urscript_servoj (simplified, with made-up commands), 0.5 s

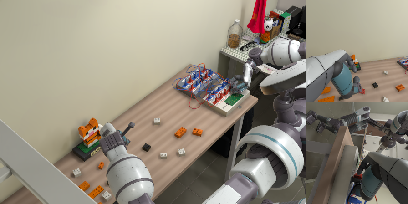R joints 109 81 -108 92 -15 72 -4, 599 -406 53, 55 70 -45, -77 64 5, 7, tips 24 39 133, 26 78 135, 9 54 93. L joints 82 91 -48 114 107 -47 30, 638 399 277, 0 -58 -82, -100 0 0, 6, tips 24 -40 133, 26 -77 135, 9 -55 93. Torso joints 421. Camera -244 1157 1560, 50 -54 -68, -74 -67 -1
right: servoj([1.8945, 1.4097, -1.8791, 1.6111, -0.2702, 1.2489, -0.0715])
right: rq_move(241)
right: set_thumb([0.024, 0.039, 0.133])
right: set_index([0.026, 0.078, 0.135])
right: set_middle([0.009, 0.054, 0.093])
left: servoj([1.4337, 1.5854, -0.8455, 1.9976, 1.8670, -0.8153, 0.5319])
left: rq_move(243)
left: set_thumb([0.024, -0.040, 0.133])
left: set_index([0.026, -0.077, 0.135])
left: set_middle([0.009, -0.055, 0.093])
set_torso([0.421])

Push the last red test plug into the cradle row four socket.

right: servoj([1.9145, 1.4461, -1.8549, 1.6336, -0.2885, 1.2733, -0.0302])
right: set_index([0.026, 0.077, 0.135])
right: set_middle([0.008, 0.055, 0.093])
left: servoj([1.4249, 1.4941, -0.8460, 1.9727, 1.5712, -0.8890, 0.7258])
left: rq_move(215)
left: set_thumb([0.024, -0.031, 0.133])
left: set_index([0.025, -0.086, 0.135])
